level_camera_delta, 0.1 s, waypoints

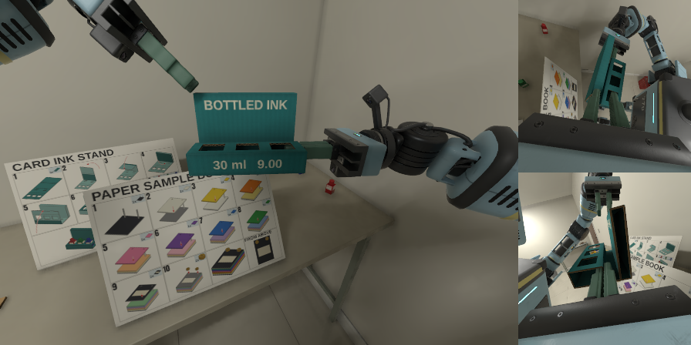R 52 128 290, -100 -1 -7, -7 9 99, 2. L -106 26 311, 70 70 -12, 12 -29 -95, 18. Base. Head -3 30. Camera 503, 0 51 86, 100 0 0

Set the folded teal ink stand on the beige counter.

R500500500500500500499 L513494507515508507500 B500500500
